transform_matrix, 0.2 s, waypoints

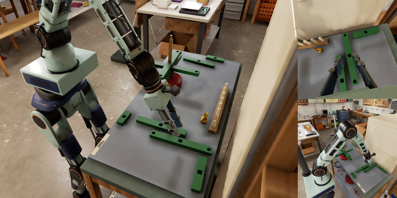R 595 -64 93, 47 3 -88, 8 -100 0, 37. Base. Camera 745 -622 707, -32 70 -64, 91 41 -1
matrix: 0.877 0.078 0.474 0.595 0.070 -0.997 0.035 -0.064 0.475 0.003 -0.880 0.093; gripper: 0.037
base: 0.000 0.000 0.000

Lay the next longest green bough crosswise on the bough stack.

matrix: 0.879 0.044 0.475 0.600 0.040 -0.999 0.018 -0.070 0.475 0.003 -0.880 0.081
